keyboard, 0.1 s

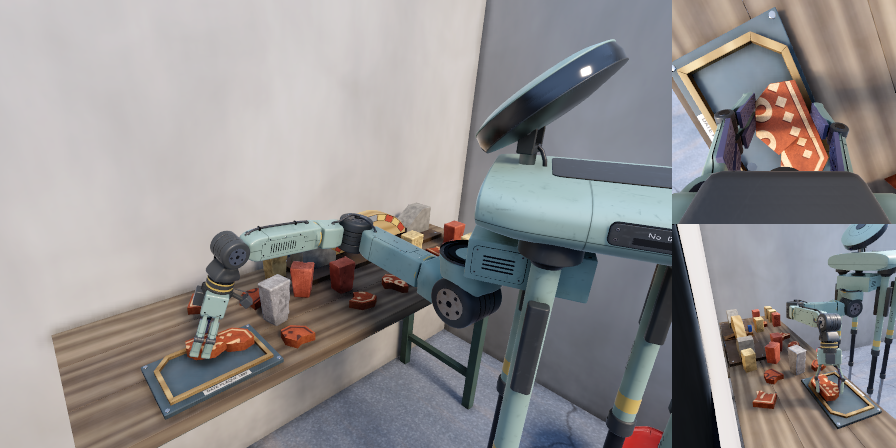R -314 603 788, -33 94 -8, -23 0 97, 70. Base. Camera 657, 0 36 93, 100 -1 0

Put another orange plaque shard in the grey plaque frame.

> f3 x9
